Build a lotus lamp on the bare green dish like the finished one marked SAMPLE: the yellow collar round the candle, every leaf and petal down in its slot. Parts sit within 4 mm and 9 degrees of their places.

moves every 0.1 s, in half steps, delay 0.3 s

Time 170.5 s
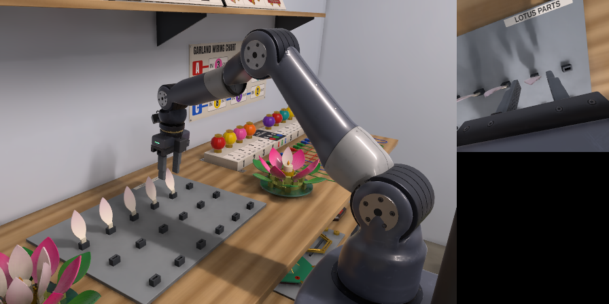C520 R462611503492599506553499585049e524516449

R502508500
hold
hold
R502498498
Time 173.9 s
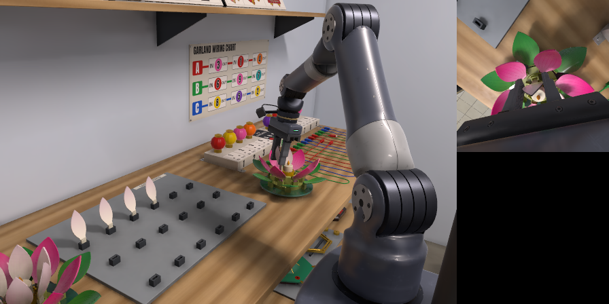C520 R543603525487599494455500589034e566502458

hold
R500498498
hold
R498500498
R500500498
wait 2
R500498498504502497500
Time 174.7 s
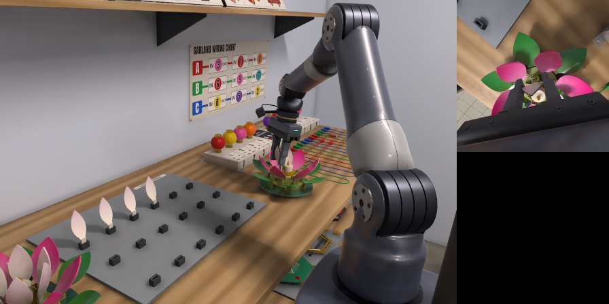C520 R543603525487599494455500589034e566502458

R500498498509502494500
R500498498509502494500
R500498498507502495500
hold
hold
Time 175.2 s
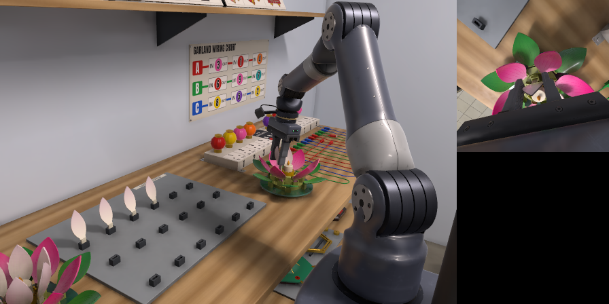C520 R543603525490599498456497590034e565500456

R502500498
hold
hold
R500502500
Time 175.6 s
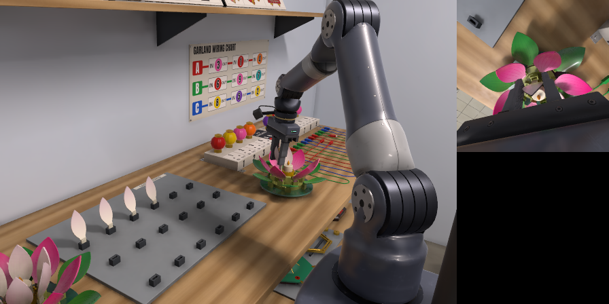C520 R543603525492600500456496590034e565500455

R502506500
R502510500
R502510498
R500510498
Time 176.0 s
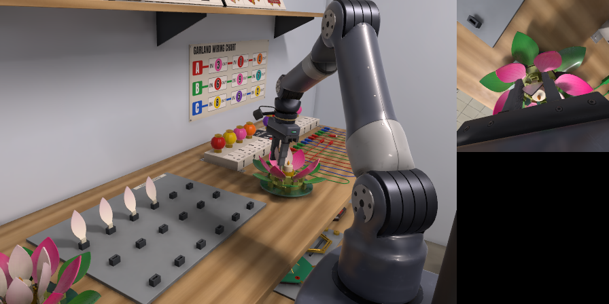C520 R543604525492600500456496590034e565500456

R500510498
R502512500
R502512500
R500510498
